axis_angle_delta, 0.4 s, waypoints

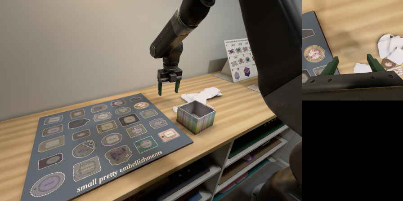R 640 -80 72, 10 -4 -99, -20 -98 2, 81. Base. Camera 84 321 403, 77 -41 -49, -48 -88 -1

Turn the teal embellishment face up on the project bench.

position: -2.0 -5.4 0.6; rotation: 0.00 -0.08 1.00 45.6
base: 0.0 0.0 0.0
